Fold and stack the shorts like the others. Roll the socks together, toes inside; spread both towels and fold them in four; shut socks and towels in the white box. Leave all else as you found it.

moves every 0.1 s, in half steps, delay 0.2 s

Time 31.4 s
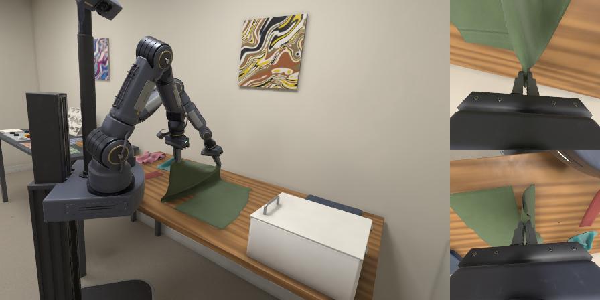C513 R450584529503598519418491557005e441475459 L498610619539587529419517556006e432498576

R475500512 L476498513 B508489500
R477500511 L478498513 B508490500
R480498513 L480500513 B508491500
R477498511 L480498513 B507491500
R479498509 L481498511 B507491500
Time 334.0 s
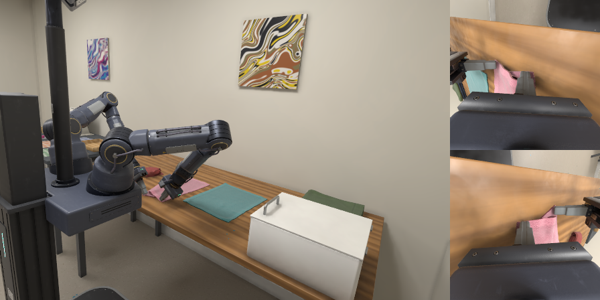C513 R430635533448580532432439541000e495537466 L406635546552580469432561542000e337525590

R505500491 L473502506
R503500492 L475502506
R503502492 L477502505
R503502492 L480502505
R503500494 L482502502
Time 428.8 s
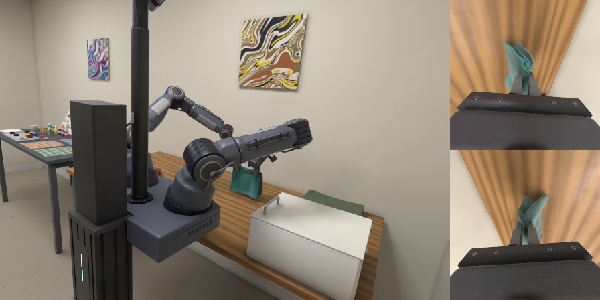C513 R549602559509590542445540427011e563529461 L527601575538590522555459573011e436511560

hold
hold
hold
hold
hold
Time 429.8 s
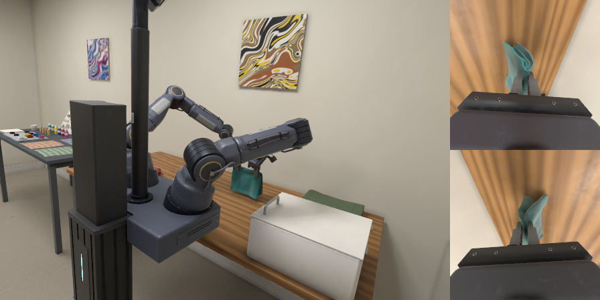C513 R548602559511589544446543428011e563528460 L526602575539589524553457573011e436509559

R492512485513500490500 L488512488513500492500e510486486
R490514483511500492500 L486512486511500492500e510488486
R485514482509500493500 L483514482509500493500e509490489
R485514478507500493500 L483514478507500493500
R485514476505500495500 L483514478505500495500
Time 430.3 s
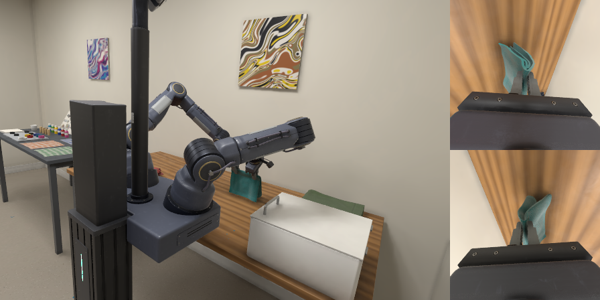C513 R546606555517583553450554432011e564528457 L524606572545583532550446568010e438505555

R483514476504500497500 L481514476504500497500
R482512474 L478514475
R480510472502500498500 L478512475502498500500
R480510471 L478510473
R482510472 L478508475502500500500
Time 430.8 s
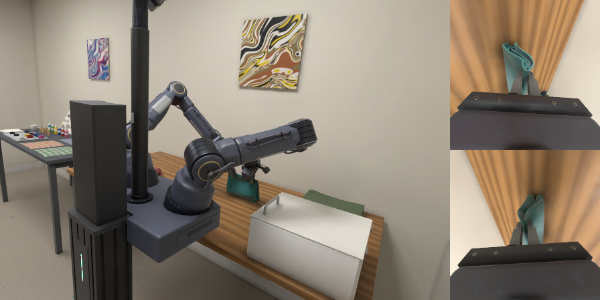C513 R542610549519581555451557434011e565529455 L520610566547581534549444567010e438506556

R483508476 L481508476
R485506480e505512493 L483506482
L490502489
R497500494 L495500495
hold
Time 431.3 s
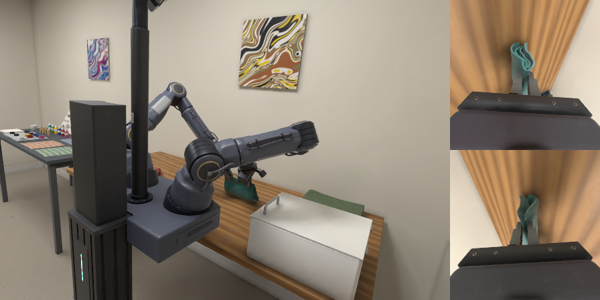C513 R538612544519581556452557434011e566531453 L516612560548581535549443566010e437506556

hold
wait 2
R495504493 L493504495
R490512485 L488512488
R485518480 L483518482
R483522478500502500500 L481522478
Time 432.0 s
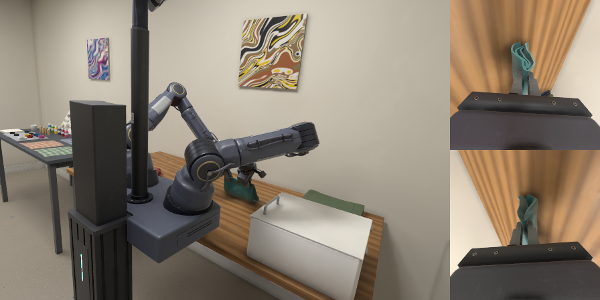C513 R537613543519581556452557434011e566531453 L515613559548581535549443566010e438507557

R482524474 L478526475
R482528472498500500500 L478528473498500500500
R480528471 L478528473498500502500
R480528472498500502500 L478528475498500502500
R480530471 L478530473498500502500
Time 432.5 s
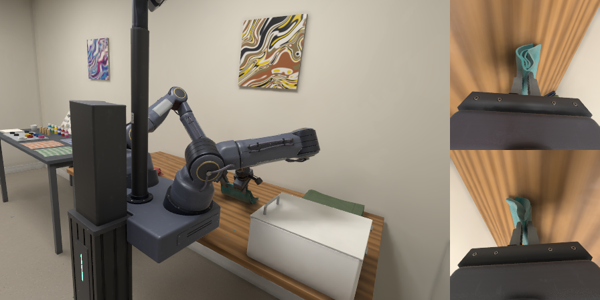C513 R533620537519581555451556433011e568537452 L510620553547581534549444567010e439513560

R480530471496500503500 L478532473498500502500
R480528472 L478530473496500503500
R482528474496500501500 L478528475496498503500
R483526476494500503500 L481524476496498503500
R485520478 L481520480497500505500
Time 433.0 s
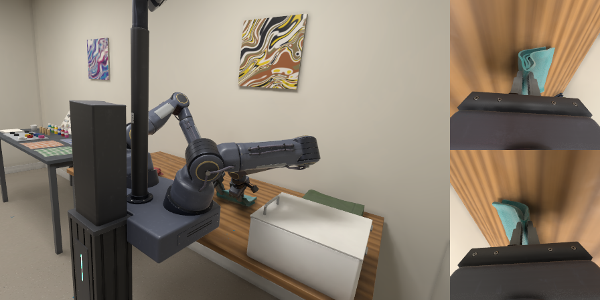C513 R528628530517583553450554432011e569544452 L505627546546583532550447568010e441519562

R485516480496502503500 L483518482497500505500
R488514484496502503500 L486514486496500503500
R493506491496500501500 L491508491
Re502506498
R500498498
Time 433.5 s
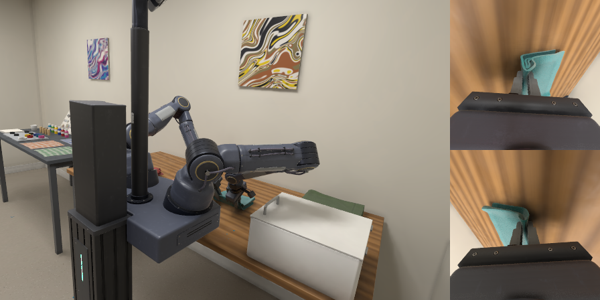C513 R525632526515585550448550431011e569547452 L502632542544585529551449570011e442523563

R500500498 L498500500500500502500
hold
hold
R497496496500500500510 L496496499500500500510
R497494494500500500518 L495494497500500500517
R497492494 L495492495
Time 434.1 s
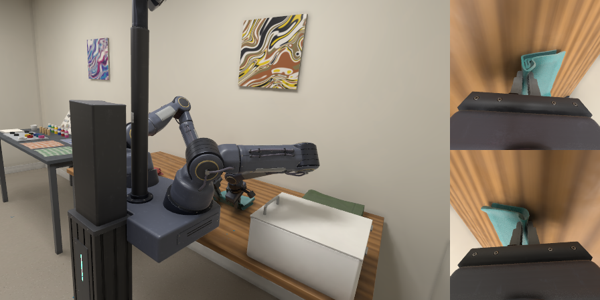C513 R525632526515585550449550430011e569548451 L502632542543585529552450569011e442523563

R497492494500500500531 L493492495500498500531
R494492497500500500500 L495492495
R494494497 L495494495
hold
R498494498 L498496498
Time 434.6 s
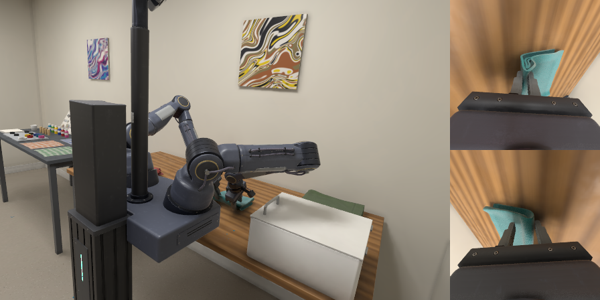C513 R524630525515585550449550431042e569546451 L501630541543585530551450570011e442521563

R497484494498500500500 L495484497498500502500
R495472491496500501500 L493472491497500505500
R494466489494500503500 L492466489
R494464489 L492466489496500503500
R494466489496502501500 L491466491497500505500
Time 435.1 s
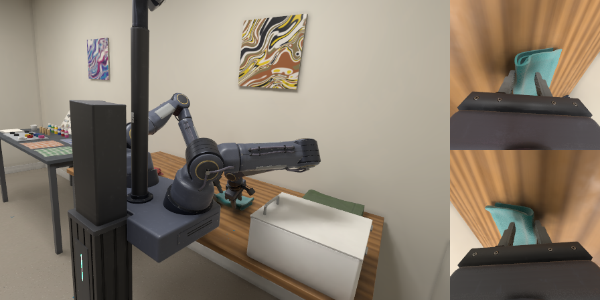C513 R523626524515586549448549430042e569541450 L500626540542586528552452571042e441516561

R492468489496502501500 L491466493
R495480493496500501500 L493478493498500502500
hold
hold
hold
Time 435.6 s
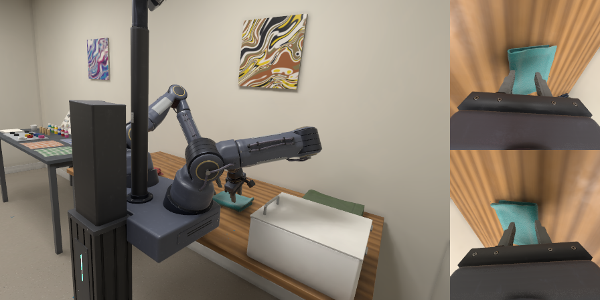C513 R522619521514588545447546428042e568533450 L499619538540588527553455572042e438509558

hold
hold
L498500502
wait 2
L498498498
hold
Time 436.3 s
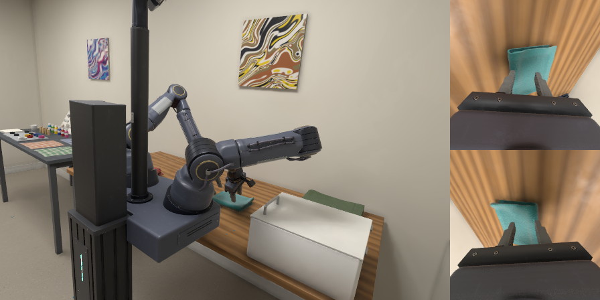C513 R522620521514588545447546428042e568534450 L499620539539588527553455572042e438509558

hold
R498498500 L496498501
R494498503 L492500503 B500498499
R491498507 L491500505500498500500 B499497497
R489498510 L489498508 B499495496
R488498512500498500500 L486498512500498500500 B499495496
R484498516 L482498515500498500500 B499493496
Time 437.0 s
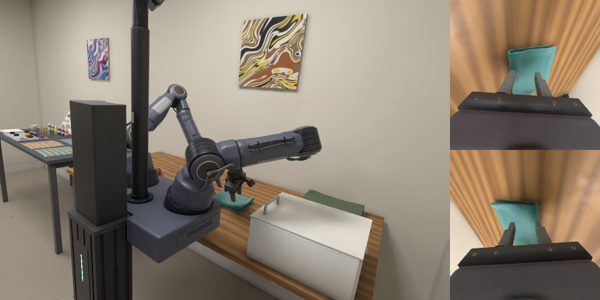C513 R522620521514588545447545429042e568534450 L499620539539588527553455572042e438508557

R482500519500498500500 L480500517500498500500 B498492494
R478498519500496500500 L478498517500498500500 B498491493
R477498521 L474500520500496500500 B497490492
R475498526500496500500 L473498522 B497489492
R474500528e493516533 L471500524502496500500 B497488492
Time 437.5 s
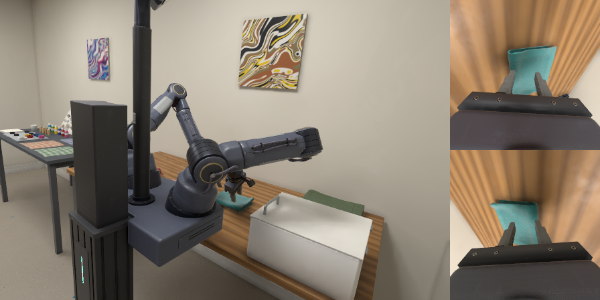C513 R522619522514588545447545428042e569535451 L499619539539588526553455572042e438507556

R472498530502496500500 L469498526502496500500 B497487491
R468500533500496500500 L466500529500496500500 B497486490
R468498533500496500500 L466498529500496500500 B497486489
R465498535500494500500 L464500531500494500500 B497485489
R465498535 L462498532500494500500 B496484488
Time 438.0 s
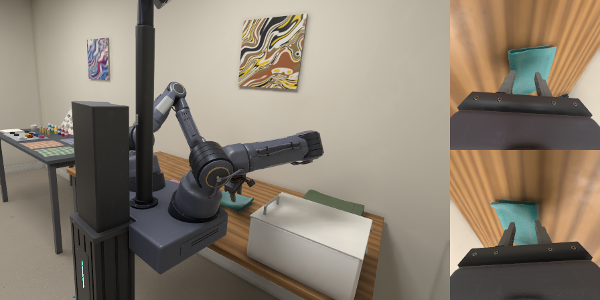C513 R522620522514588545447545428042e571538451 L498620539539588527553454572042e437506553

R465498535502496500500 L462498532500496500500 B496484488
R463500537500494500500e480514543 L459498536500496500500 B496483487
R463498539500494500500e478514543 L459500536500494500500 B496483488
R461498540500494500500e479512541 L461500536500494500500 B496483488
R461498540 L460498534500494500500 B496483487
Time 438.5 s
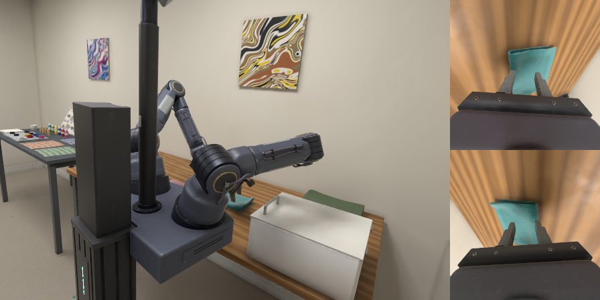C513 R522620522514588545447545428042e571540450 L498620539539588527553455572042e437504547

R461500540500496500500 L459498536 B496482487
R463498539502494500500 L458498534502496500500 B496482487
R463498539502494500500 L458500534500494500500 B496483487
R465498537500494500500 L460498532500494500500 B496484488
R461500538e473512538 L461498536500494500500 B496483488
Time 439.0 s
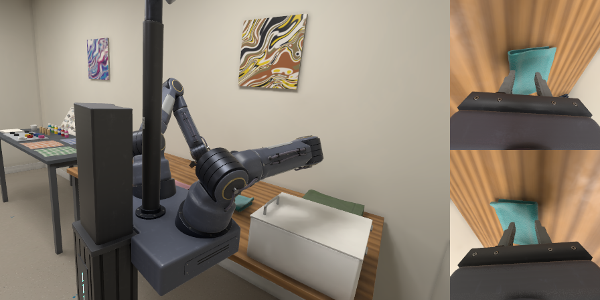C513 R522619522514588546447546428042e570541449 L498620539539588527553455572042e436502540

R463498536500496500500e474514534 L462498534e473490494 B496483488
R468498533502496500500 L466498529500496500500 B497484488
R468498535502494500500 L464500529500494500500 B497485489
R468498533 L466500529 B497486489
R470498530500496500500 L467498527502496500500 B497487490
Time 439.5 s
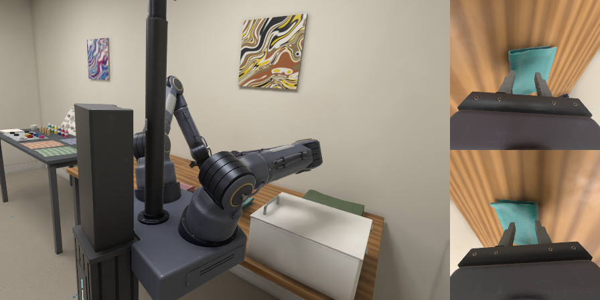C513 R522620522514588545448546428042e569543446 L498620539539588527552455572042e437500533

R472498528500496500500 L469498524500496500500 B497487491
R475498526500496500500e481510521 L473498522500496500500 B497488492
R477498523 L475498522 B497489492
R479498521500496500500 L476498519500498500500 B498490492
R480498519 L480498517500496500500 B498491493
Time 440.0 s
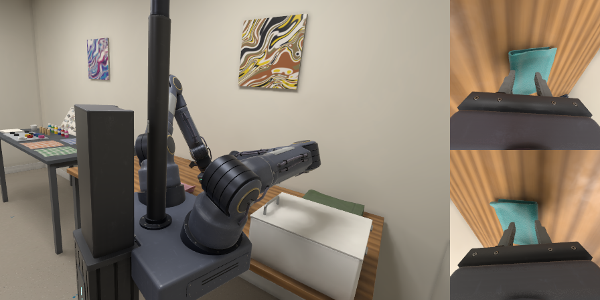C513 R522620522514588545447545428042e567545443 L498620539539588527553455572042e437499527

R484498514 L484498514 B498492494
R486498512502498500500 L485498510 B498493495
R489498510 L487498508 B499495496
R491498507 L491498505500498500500 B499496497
R493500505 L493498505
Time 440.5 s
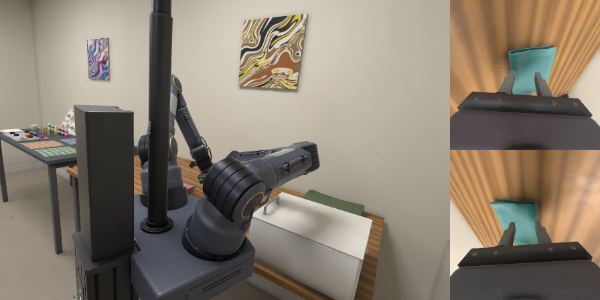C513 R522619522514588545447546428042e566545441 L498620539540588526553455572042e438499523

B500498499
R500498498
hold
hold
hold
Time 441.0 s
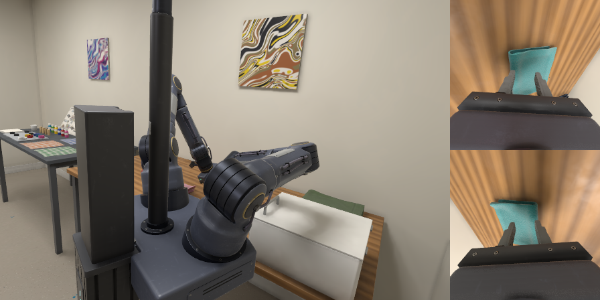C513 R522620522515588545447546428042e565545441 L498620539539588527552455572042e438499522

R501486494502506498500
R505474489502512498500
R504466485502516498500
R504464483501516496500
R505462481501518496500 L500498498
R507460481501520496500e494478501
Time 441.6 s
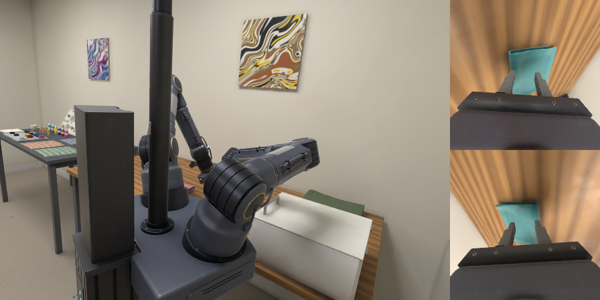C513 R523614519521587545441548435042e564541441 L498620539539588527552455572042e438499522

R509458479503522495500e492476501
R509456475503524494500e492476501
R510456472503524494500
R510458470503526494500
R512456468501526494500
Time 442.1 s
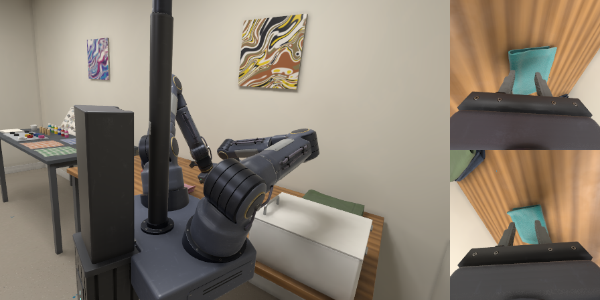C513 R525603514533585541432552448042e563534441 L498620539539588527553455572042e438499522

R513454464501528494500
R515454462503528495500
R516452457503528494497e495472493
R518452455503530494500e497474490
R519452451503530494500e495472491
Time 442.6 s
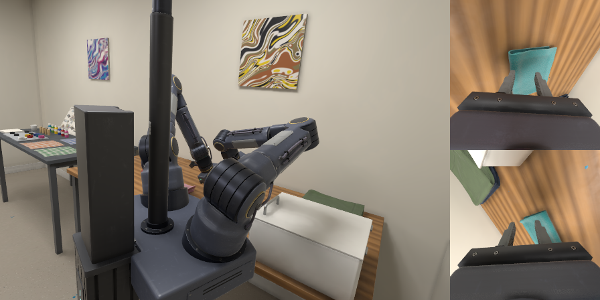C513 R528591505547582533424557468042e561525439 L498620539539588527552455572042e438499522

R519456451503530494500e496470488
R519458447503530494500e492460485
R519466447503530494500e486452484
R521472447503530492500e481444480
R517482447501530494500e477448483
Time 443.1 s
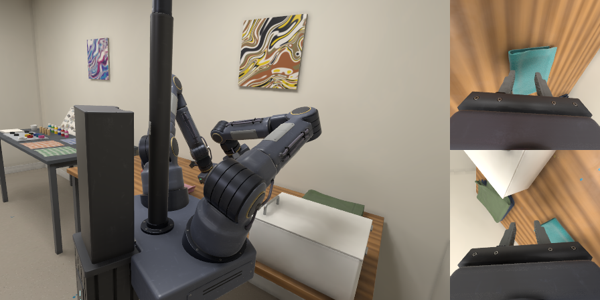C513 R533581493559578521422562490039e560515435 L498620539539588526552455572042e438499522

R515490447501530494500e478456485
R515496445503530494500e478458487
R515498445503528494500e478462487
R513498446503528494500e478462485
R511500446501526496497e478468487
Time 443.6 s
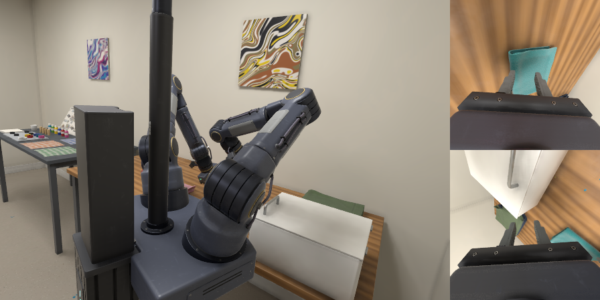C513 R537578479567574507426566512039e554503431 L498619539539588526553455572042e438499522

R509502446501524496500e484478490
R509502448501524496500e484478490
R507504451501522496500e482478490
R507504451503522495500e486482490
R506504455501520496500
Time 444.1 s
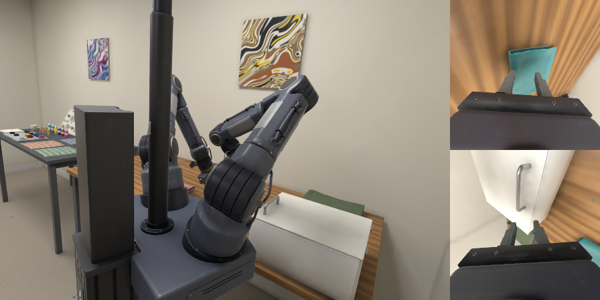C513 R540579466570571493434569529036e549496428 L498620539539588526553455572042e438499522

R506504457501520496500
R505506461501518496500
R503506465502514498500
R501502480
R501500490500504500500
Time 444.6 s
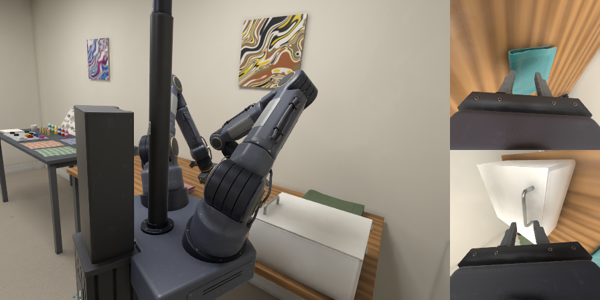C513 R541581456571568482442571540036e549495427 L498620539539588527552455572042e438499522

hold
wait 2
R502500498
R501500496
R501500494
hold
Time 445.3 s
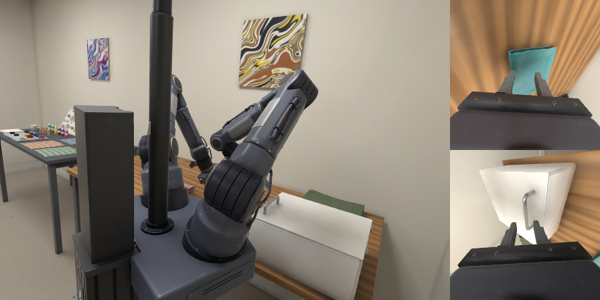C513 R541581456571568481442571541036e549495426 L498620539539588527552455572042e438499522

hold
hold
R506506497
R513514494
R519520491
R521522491500500500497
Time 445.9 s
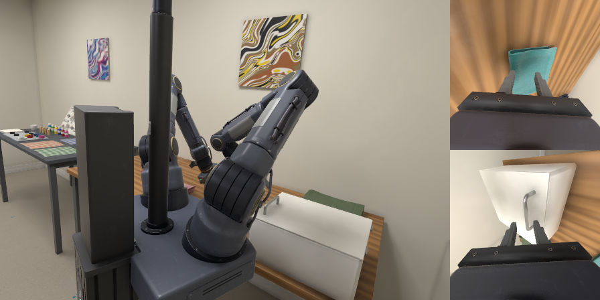C513 R542582455571568481442571541036e550495426 L498620539539588527552455572042e438499522

R523526491
R525526490
R525524490e520516501
R521524491
R519522493502498500500
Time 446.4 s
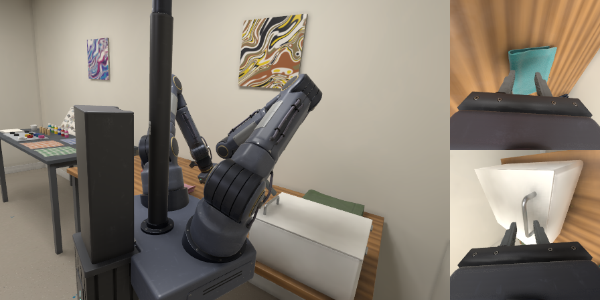C513 R548588453571568481442571541033e553498426 L498620539539588527552455572042e438499522

R515518494
R509508495
R503502495500500500500
hold
hold
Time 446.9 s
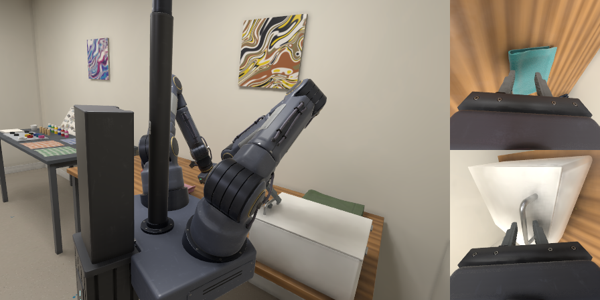C513 R552593452571568482442571541033e555500427 L498620539539588527552455572042e438499522

R500498498500500500492
hold
hold
hold
R499500496500500500492
hold
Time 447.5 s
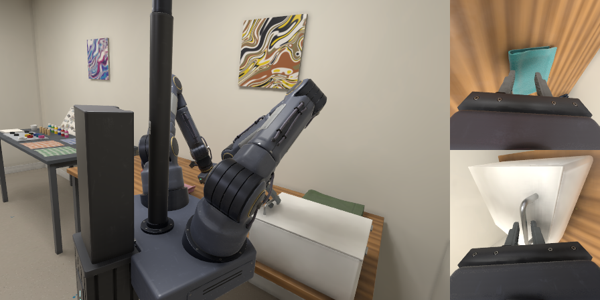C513 R552593452571568482442571541025e555500427 L498620539539588527552455572042e438499522

R500500498500500500493
R500498498
R500498498500500500496
hold
hold
